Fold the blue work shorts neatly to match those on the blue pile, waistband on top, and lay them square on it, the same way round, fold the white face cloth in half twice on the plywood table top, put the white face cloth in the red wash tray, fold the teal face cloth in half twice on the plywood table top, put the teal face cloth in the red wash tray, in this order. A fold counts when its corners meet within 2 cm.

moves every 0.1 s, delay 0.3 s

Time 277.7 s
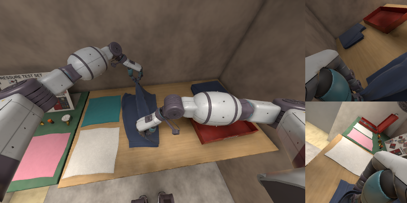C551 R491646311492600499401492493000t521546654i525566655m509556579e635590306 L472633412501600500401501488000t522455653i532438655m506439653e392575315

R483512499 L474522498500501500500e493508493
R484513499 L474523498500501500500
R485515498 L476524498
R486515499 L479525498500501501500
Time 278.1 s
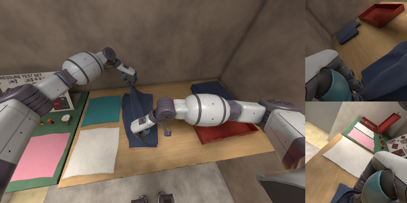C551 R484650310492600498401492492000t521546654i525566655m509556579e628595310 L461641410500600500401500490000t522455653i532438655m506439653e388578311

R488513499 L482522499500501501500
R491510500 L486518499500501500500
R494508500 L490514499500501500500
L495507500
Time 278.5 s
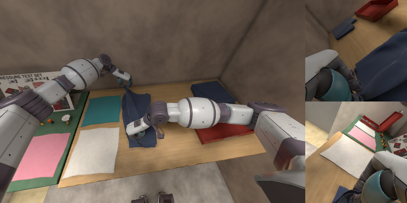C551 R478657310492600498401492493000t521546654i525566655m509556579e622600311 L451651410500600500400500492000t522455653i532438655m506439653e386582308

R499501499
hold
hold
hold
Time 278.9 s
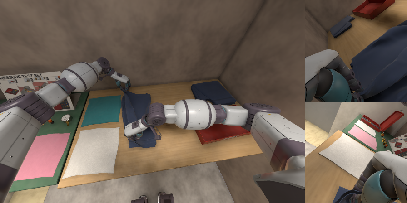C551 R475660310492600499401492493000t521546654i525566655m509556579e619603312 L447656410500600500400500493000t522455653i532438655m506439653e386585307

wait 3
R497504499 L496504499
R494508498 L491508497
R492511497 L489512497
R493510497 L491512498
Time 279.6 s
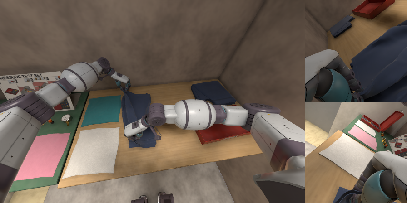C551 R475660309492600499401492493000t521546654i525566655m509556579e619603312 L447656409500600500400500493000t522455653i532438655m506439653e386585307

R494510497 L493512499
R496510498 L494512499e500502500
R497510498 L495513499e501502500
R497510498 L496513499e502504500
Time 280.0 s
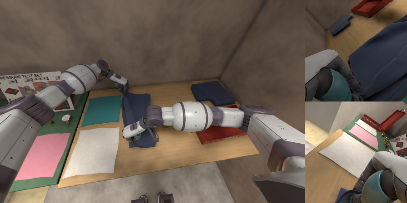C551 R473664308492600498401492493000t521546654i525566655m509556579e616606311 L444660408500600500400500493000t522455653i532438655m506439653e386586306

R498506499 L498508500
hold
R500500500501499501500
R500500500
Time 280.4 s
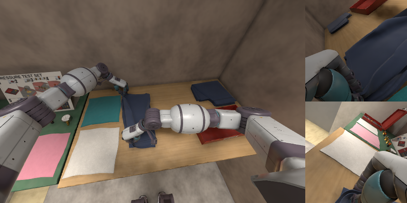C551 R471668308492600499401492493000t521546654i525566655m509556579e614609311 L441665408500600500400500493000t522455653i532438655m506439653e386588305

R500500500500500500500
hold
hold
hold
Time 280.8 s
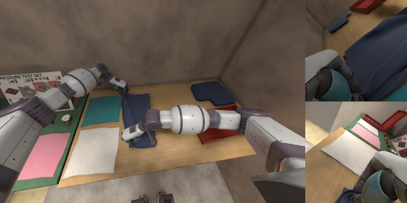C551 R471668307491600499401491492000t521546654i525566655m509556579e614609310 L441666408500600500400500493000t522455653i532438655m506439653e386588305

Rt503531487i506468485 Lt503470488i497520491m500506497
Rt502517493i503484493m500499504 Lt501484494i498506497m500496499
Rt500494499i499508499m500500507 Lt500507499i499485501m500483501
Rt500482500i497520500m500498510 Lt500519500i500474500m500476502
Rt500479500i497523499m500499510 Lt500523501i500473501m500481501
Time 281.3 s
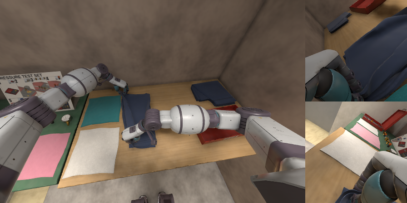C551 R471668308491600499401491492000t521546654i525566655m509556579e614609310 L441666408500600500400500493000t522455653i531438655m506439653e386588305

Ri498517500m500500507 Lt500515501i500483499m500486500
Rt500495500i499506500m500500503 Lt500505500i500495499m500493500
Rm500500501
Ri500499500
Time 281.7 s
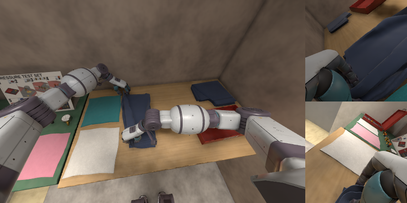C551 R471668308491600499401491492016t521532653i523583655m509554589e614609310 L441666408500600500400500493033t521470653i530415655m506416655e386588305

hold
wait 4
R500494500 L499495500
R500487499500501500500 L499490500500499500500
R500479499500502500500e501492506 L498483500500498500500
